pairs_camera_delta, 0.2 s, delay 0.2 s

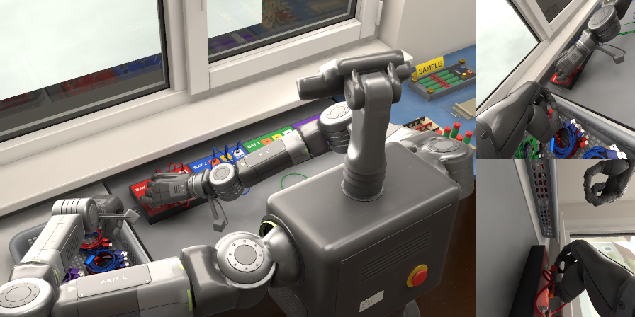R -217 94 1566, -54 6 84, -84 11 -54, 3, tips 17 34 107, 18 59 110, 6 45 62, -10 43 55, -22 42 50. L -269 162 1384, 9 67 74, -7 74 -66, 0, tips 17 -38 105, 20 -52 107, 6 -45 64, -10 -42 57, -22 -41 52. Base. Camera 1160, 0 -75 -67

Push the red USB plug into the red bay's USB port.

R: position x=+0 y=+5 z=-2 rotation rx=+9.1 ry=+0.3 rz=-1.0 grip=-3 thumb thumb_x=+2 thumb_y=+17 thumb_z=-10 index index_x=+4 index_y=-18 index_z=-12 middle middle_x=+0 middle_y=+0 middle_z=+0 ring ring_x=+0 ring_y=+0 ring_z=+0 little little_x=+0 little_y=+0 little_z=+0 | L: position x=+0 y=+0 z=+0 thumb thumb_x=+2 thumb_y=-11 thumb_z=-7 index index_x=+3 index_y=+10 index_z=-7 middle middle_x=+0 middle_y=+1 middle_z=-1 ring ring_x=+0 ring_y=+0 ring_z=-1 little little_x=+1 little_y=+0 little_z=+0 | base forward=+0 left=+0 turn_left=+0.0
